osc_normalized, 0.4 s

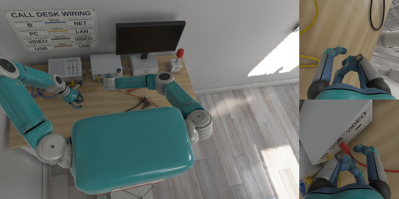R 525 34 41, 58 -1 -81, -81 0 -58, 0, tips 0 13 106, 22 0 123, 0 -16 78, -21 0 123. L 368 205 89, -17 -47 -86, -29 -81 50, 0, tips 0 -13 105, 17 0 123, 0 15 78, -17 0 123. Base. Camera -165 91 1196, 40 -22 -89, -21 -97 15

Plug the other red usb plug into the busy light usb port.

[-0.104, -0.125, 0.226, 0.020, 0.119, 0.223, 1.00, 0.000, 0.000, 0.000, 0.000, 0.000, 0.000, 0.000, 0.000, 0.000, 0.000, 0.000, 0.000, 0.013, -0.040, -0.002, -0.001, 0.001, 0.014, 1.00, 0.000, 0.000, 0.000, 0.000, 0.000, 0.000, 0.000, 0.000, 0.000, 0.000, 0.000, 0.000, 0.000, 0.000, 0.000]
